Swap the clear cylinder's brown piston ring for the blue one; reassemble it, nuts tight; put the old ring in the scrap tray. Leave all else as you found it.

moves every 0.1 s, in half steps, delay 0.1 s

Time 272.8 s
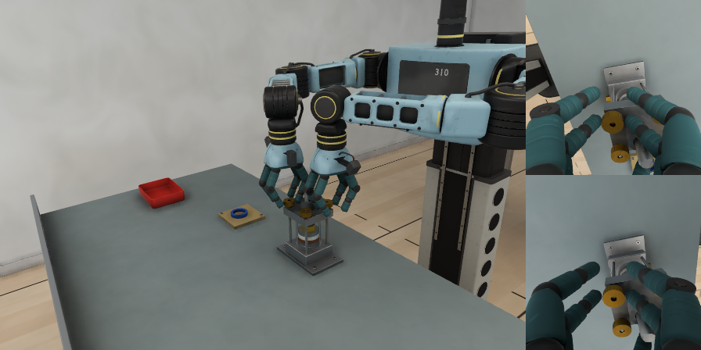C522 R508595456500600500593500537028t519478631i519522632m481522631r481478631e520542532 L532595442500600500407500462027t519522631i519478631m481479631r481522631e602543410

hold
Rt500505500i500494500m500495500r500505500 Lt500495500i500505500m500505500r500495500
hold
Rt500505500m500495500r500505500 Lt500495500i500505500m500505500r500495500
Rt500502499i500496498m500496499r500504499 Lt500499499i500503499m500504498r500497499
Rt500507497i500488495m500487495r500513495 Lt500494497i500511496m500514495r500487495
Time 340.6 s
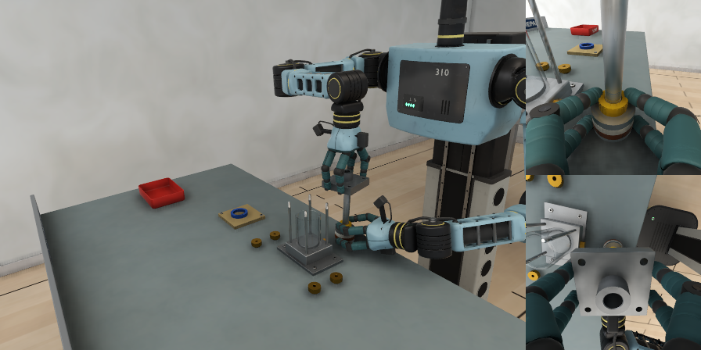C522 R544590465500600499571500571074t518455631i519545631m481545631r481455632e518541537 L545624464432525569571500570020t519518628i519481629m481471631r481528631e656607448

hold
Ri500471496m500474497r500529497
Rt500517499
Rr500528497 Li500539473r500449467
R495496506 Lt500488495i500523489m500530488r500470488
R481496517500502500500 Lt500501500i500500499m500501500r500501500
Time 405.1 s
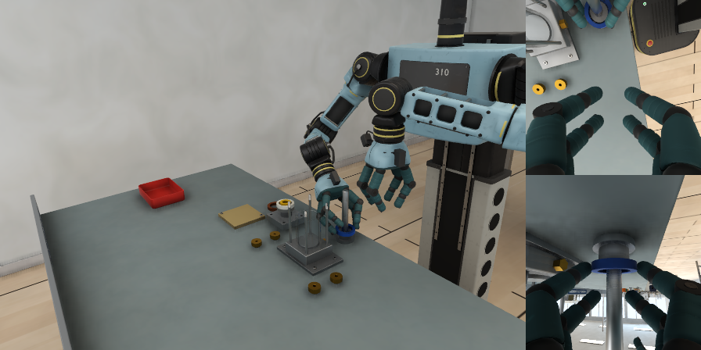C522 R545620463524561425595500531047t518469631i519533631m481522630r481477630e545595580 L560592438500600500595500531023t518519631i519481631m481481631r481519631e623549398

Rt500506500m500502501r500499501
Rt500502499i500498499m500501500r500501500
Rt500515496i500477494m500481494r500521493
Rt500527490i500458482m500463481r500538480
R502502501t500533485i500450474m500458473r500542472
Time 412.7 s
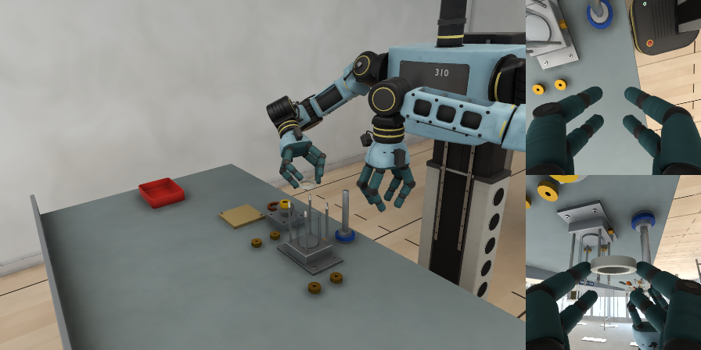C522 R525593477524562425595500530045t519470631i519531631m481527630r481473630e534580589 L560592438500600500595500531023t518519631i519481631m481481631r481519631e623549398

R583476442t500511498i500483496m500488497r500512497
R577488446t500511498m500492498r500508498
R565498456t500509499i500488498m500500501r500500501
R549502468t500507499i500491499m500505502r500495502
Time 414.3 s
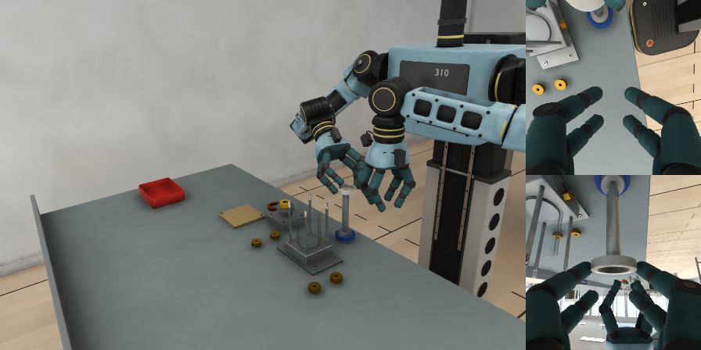C522 R545592463524562425595500531044t519471631i519531631m481525630r481475630e534587575 L560592438500600500595500531023t518519631i519481631m481481631r481519631e623549398

R502556501t500505499i500493499m500499500r500501500
R502568501t500504499i500494499m500502500r500498500
R501580503t500503499i500495499m500503500
R501584503m500503500r500497500
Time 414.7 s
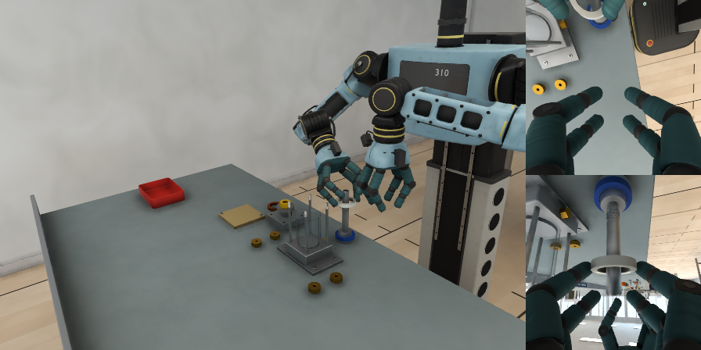C522 R545602463524562425595500531044t519471631i519531631m481524630r481476630e536589578 L560592438500600500595500531023t518519631i519481631m481481631r481519631e623549398

R501576503i500496499m500503500
R502560501t500503500r500498500
R502544501t500504500i500493499m500499500r500501500
R502532501t500506499i500489498m500495499r500505499
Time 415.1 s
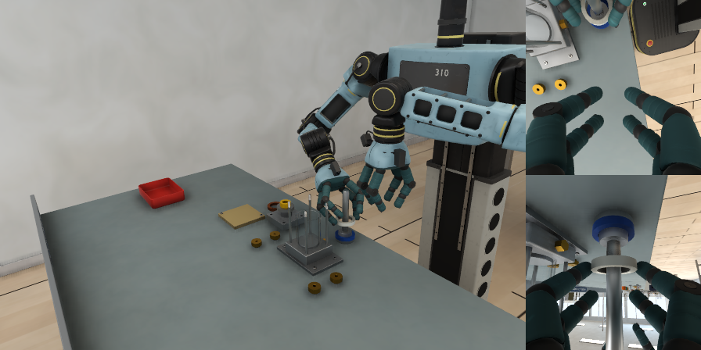C522 R545614463524562425595500531045t519471631i519531631m481527630r481474630e540591580 L560592438500600500595500531023t518519631i519481631m481481631r481519631e623549398

R502522501t500507499i500488498m500494499r500506499
R504512502t500506499i500490498m500496499r500504499
Rt500505499i500492499m500500501r500499500
Rt500504500i500494499m500503501
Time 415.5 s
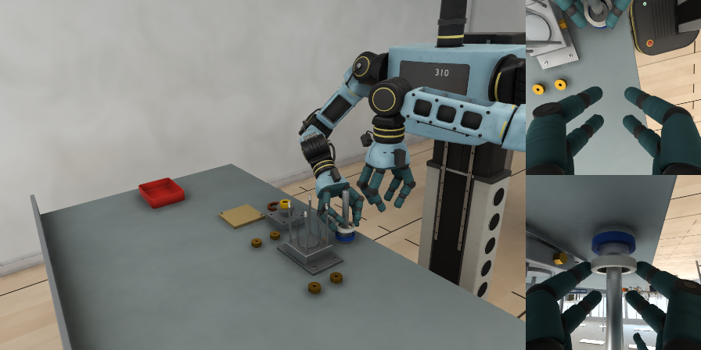C522 R545617463524562425595500531043t519471631i519530631m481522630r481479630e541592580 L560592438500600500595500531023t518519631i519481631m481481631r481519631e623549398

R502500501m500504501r500496501
Rt500503500i500495500
Ri500496499m500503500r500497500
R499504502t500503499r500498500
R499508502i500496499m500502500r500498500
R499512502t500502499
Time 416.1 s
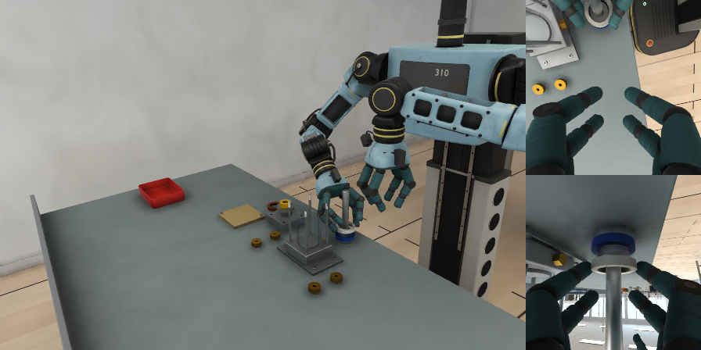C522 R545618463524562425595500531044t519471632i519531631m481526631r481474630e541592580 L560592438500600500595500531023t518519631i519481631m481481631r481519631e623549398

R501514503t500503499i500494499m500499500r500500501
R502514501t500506499i500490498m500496499r500504499
R502512501t500505499i500491499m500495499r500505499
R502508501t500501500i500497500m500499500r500501500
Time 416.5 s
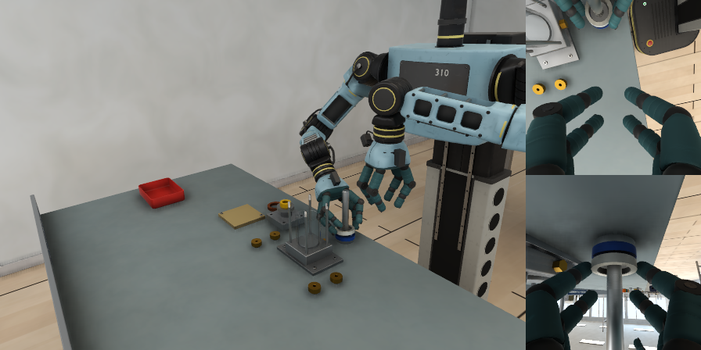C522 R545620463524562425595500531044t519471631i519531631m481526630r481474631e542592580 L560592438500600500595500531023t518519631i519481631m481481631r481519631e623549398

Rt500498500i500502500m500504500r500496500
Rt500496500i500504500m500507501r500493501
Rt500494500i500506500m500508500r500492500
Rt500491500i500509500m500512501r500488501
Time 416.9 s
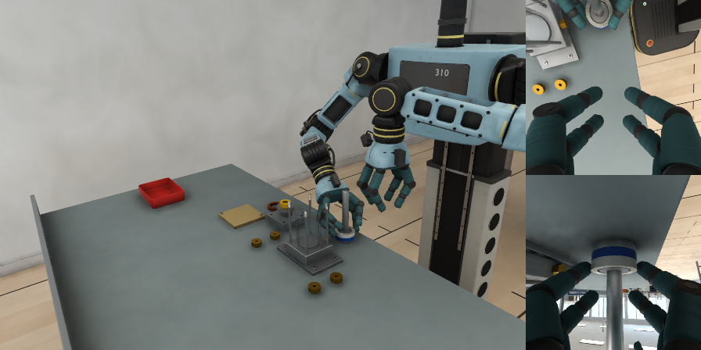C522 R545621463524562425595500531048t519469631i519533631m481527630r481473630e542593580 L560592438500600500595500531023t518519631i519481631m481481631r481519631e623549398

Ri500506500
Rm500508501r500492501
Rm500504500r500496500
hold
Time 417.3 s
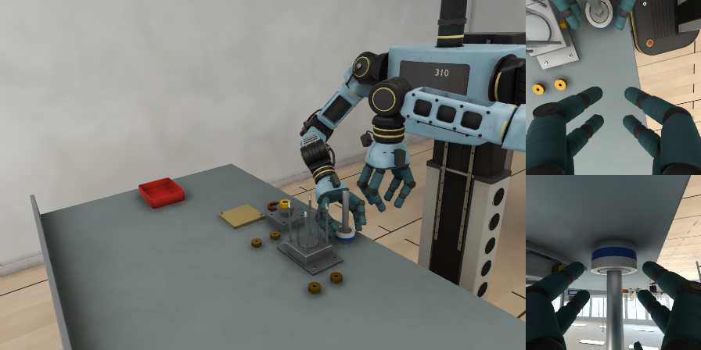C522 R545621463524562425595500531063t519461631i519539631m481537631r481463631e542593580 L560592438500600500595500531023t518519631i519481631m481481631r481519631e623549398

hold
hold
R500484509t500504500i500495500m500495500r500505500
R495466520t500514498i500480497m500480497r500520497
R490440535t500506499i500491499m500491499r500509499
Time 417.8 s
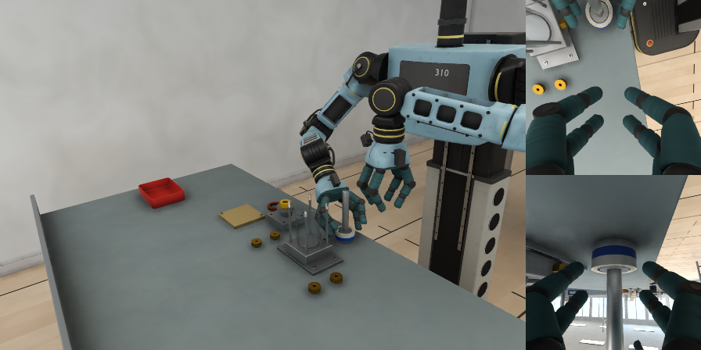C522 R545620464524562425595500531060t519462631i519538631m481537631r481463631e542592581 L560592438500600500595500531023t518519631i519481631m481481631r481519631e623549398

R484422548t500499500i500501500m500502500r500498500
R465422563
R444434571t500496501m500507501
R420460575
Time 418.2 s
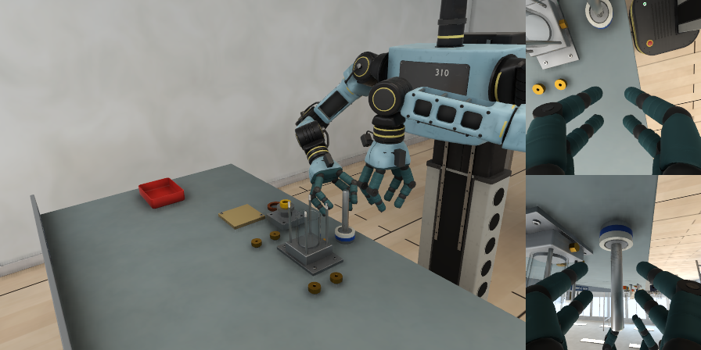C522 R540609472524562425595500530053t519464631i519534631m481534631r481466631e539587587 L560592438500600500595500531023t518519631i519481631m481481631r481519631e623549398

R404484576
R393500575
R392506572
R394508569
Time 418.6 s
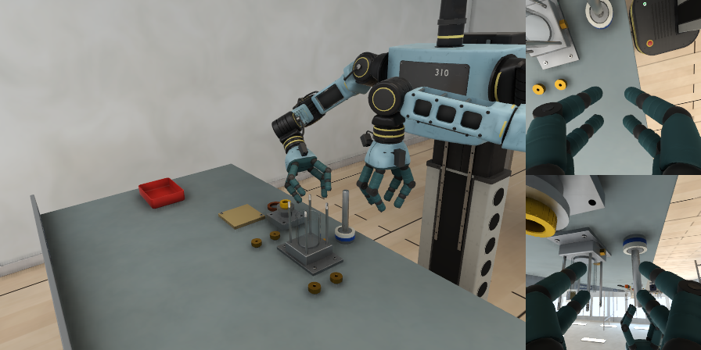C522 R525606484524562425595500531056t519464631i519535631m481536631r481464631e538578596 L560592439500600500595500531023t518519631i519481631m481481631r481519631e623549398

R403510564
R426514549499500502500
R452516535
R476514517
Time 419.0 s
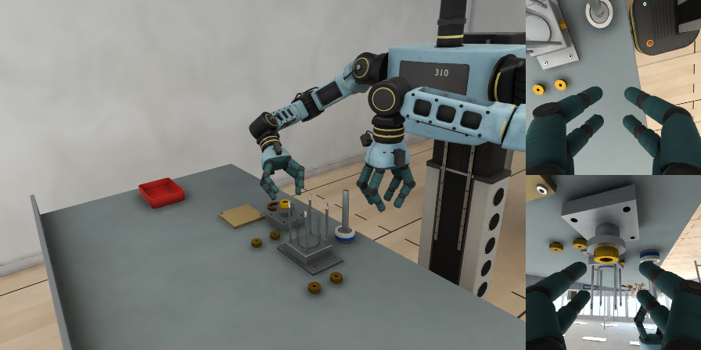C522 R509608494525561425595500531056t519464631i519536631m481536631r481464631e537574600 L560592439500600500595500531023t518519631i519481631m481481631r481519631e623549398

R491508509500500500500
hold
R502500501
hold
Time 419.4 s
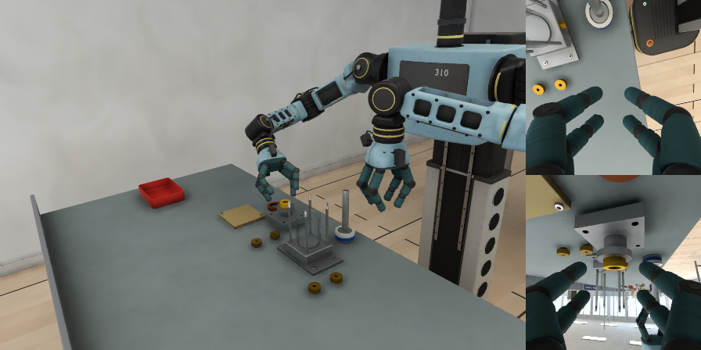C522 R507609495525561425595500531056t519464631i519536631m481536631r481464631e538574600 L560592439500600500595500531023t518519631i519481631m481481631r481519631e623549398

hold
R506504492
R510512485
R511520477502500501500
R513522473
R512522475
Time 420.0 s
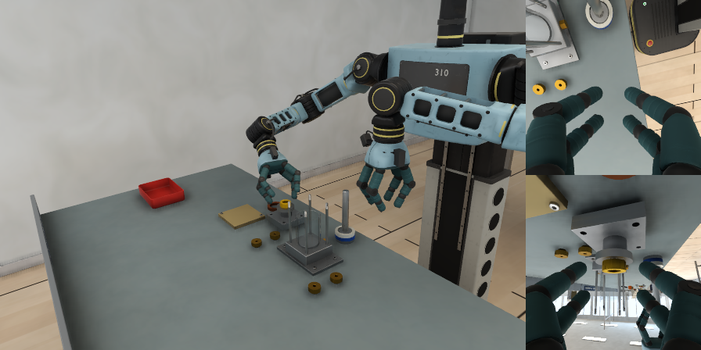C522 R508611493525561425595500531056t519464631i519536631m481536631r481464631e537576598 L560592439500600500595500531023t518519631i519481631m481481631r481519631e623549398

R510518478
hold
hold
hold
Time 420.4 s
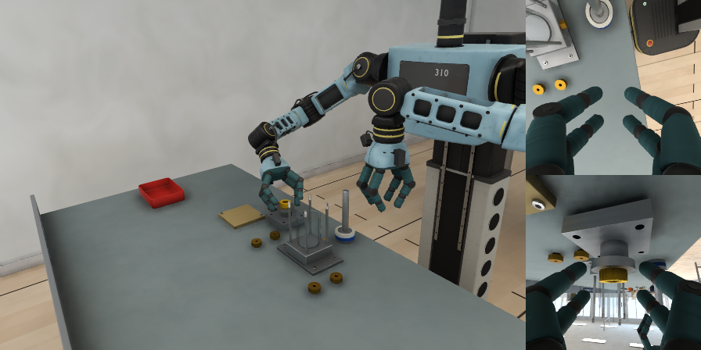C522 R509615490525562425595500531056t519464631i519536631m481536631r481464631e537578595 L560592439500600500595500531023t518519631i519481631m481481631r481519631e623549398

R503500499t500505500i500495500m500495500r500505500
hold
Rt500505500i500495500m500495500r500505500
Rt500505500i500495500m500495500r500505500
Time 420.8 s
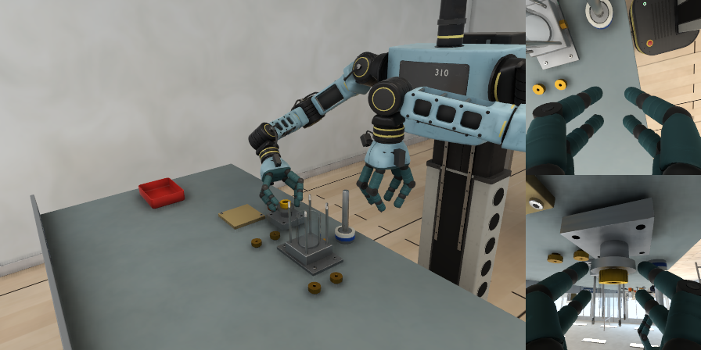C522 R509615489524562425595500531050t519467631i519533631m481533631r481467631e537579595 L560592439500600500595500531023t518519631i519481631m481481631r481519631e623549398

Rt500505500i500495500m500495500r500505500
Rt500506499i500490498m500490498r500510498
Rt500520494i500468489m500470489r500530489
Rt500532486i500453475m500456476r500544476
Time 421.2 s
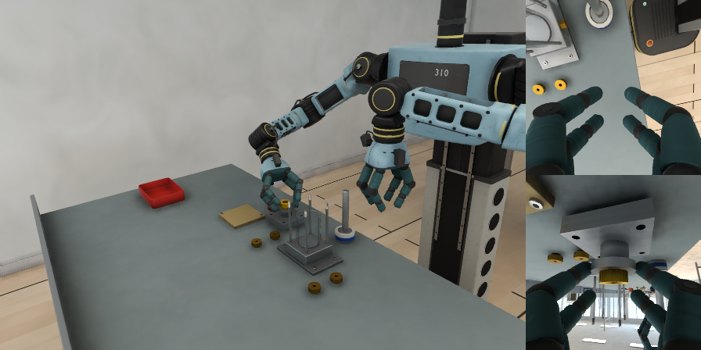C522 R509615489524562425595500531044t519470631i519530631m481527631r481473631e537579595 L560592439500600500595500531023t518519631i519481631m481481631r481519631e623549398

R502496501t500529488i500457479m500467482r500533482
R502486501t500522492i500465485m500491496r500509496
R502474501t500514496i500474491m500501501r500499501e498498499
R502460501t500509498i500482495m500508504r500492504e497494501
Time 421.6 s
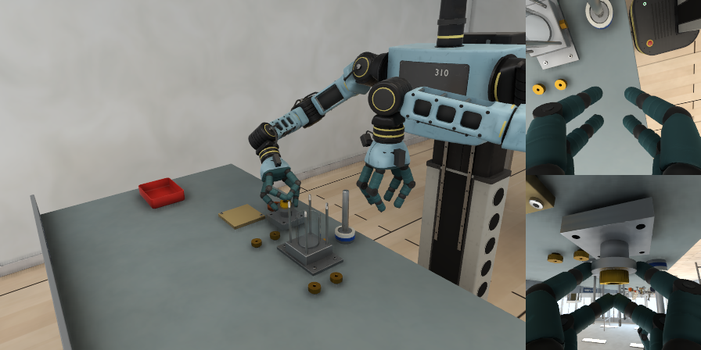C522 R509614489524562425595500531040t519473630i519529631m481505623r481495623e537578595 L560592439500600500595500531023t518519631i519481631m481481631r481519631e623549398

R505450498t500506499i500487497m500512505r500488505
R518436491t500504500i500491498m500513505r500486505
R533424478t500503500i500493499m500512504r500487504
R557424461t500503500i500494499m500509502
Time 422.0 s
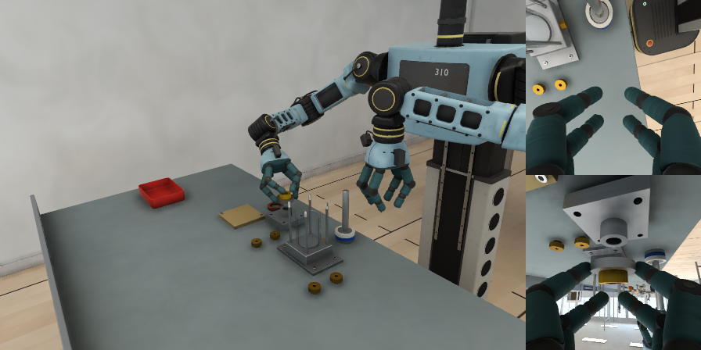C522 R510607489524562425595500531043t519471630i519529631m481515628r481485628e536577596 L560592439500600500595500531023t518519631i519481631m481481631r481519631e623549398

R578430444t500507499i500491498m500501500r500499500
R591436435t500511498i500485496m500493497r500508497
R597440431t500515497i500478494m500486495r500515495
R596448433r500512496
